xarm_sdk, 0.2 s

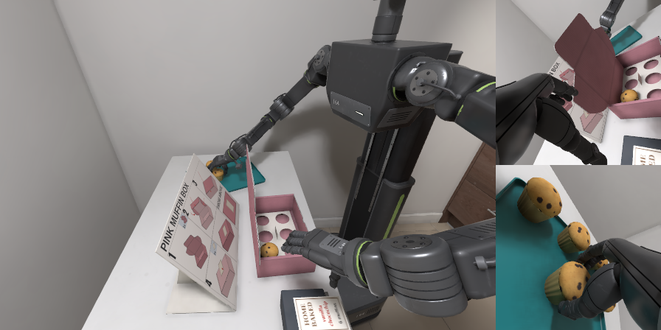R 530 -334 40, 10 -29 -95, 96 -24 17, 51, tips 13 9 105, 20 73 105, 5 73 105, -8 34 53, -18 33 48. L 442 364 265, 10 -24 -97, -39 89 -26, 81, tips 13 10 103, 18 -89 104, 3 -90 105, -11 -90 102, -24 -88 86. Base. Camera 622 591 661, -22 -82 -54, -96 28 -4
right.set_servo_cartesian([530.2, -333.8, 40.4, 169.9, 14.8, 73.6])
right.set_gripper_position(538)
right.move_thumb(12.5, 9.1, 104.6)
right.move_index(20.1, 72.8, 105.5)
right.move_middle(5.1, 72.7, 105.0)
right.move_ring(-8.0, 34.2, 52.5)
right.move_little(-17.5, 33.1, 47.7)
left.set_servo_cartesian([442.3, 364.5, 264.8, -165.0, 0.0, -156.4])
left.set_gripper_position(850)
left.move_thumb(12.6, 10.4, 103.3)
left.move_index(17.7, -89.0, 104.3)
left.move_middle(3.3, -89.5, 105.2)
left.move_ring(-11.0, -90.4, 102.3)
left.move_little(-23.5, -87.9, 85.7)
base.move(0.0, 0.0, 0.0)

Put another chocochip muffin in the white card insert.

right.set_servo_cartesian([530.3, -333.7, 40.6, 169.9, 14.8, 73.6])
right.set_gripper_position(366)
right.move_thumb(12.6, 14.8, 104.4)
right.move_index(19.5, 68.1, 105.5)
right.move_middle(5.1, 67.9, 104.9)
right.move_ring(-8.0, 34.2, 50.1)
right.move_little(-17.7, 33.1, 45.4)
left.set_servo_cartesian([442.1, 364.5, 264.9, -165.0, 0.1, -156.4])
left.move_ring(-10.5, -90.1, 102.1)
left.move_little(-23.7, -87.9, 85.7)
base.move(0.0, 0.1, 0.0)
